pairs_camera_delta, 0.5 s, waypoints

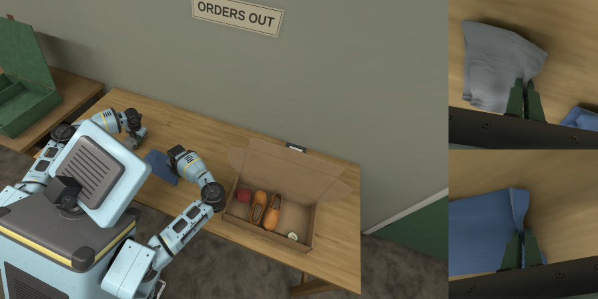R -254 139 1206, -12 57 81, 86 46 -20, 6. L -520 -55 1316, -15 58 80, 94 34 -6, 4. Base. Camera 1071, 6 -60 -79

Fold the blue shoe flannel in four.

R: position x=+1 y=+2 z=+2 rotation rx=-0.3 ry=+0.1 rz=-0.2 grip=-1 | L: position x=-13 y=-24 z=-22 rotation rx=-0.1 ry=+0.0 rz=+0.0 grip=-1 | base forward=+0 left=+0 turn_left=+0.0
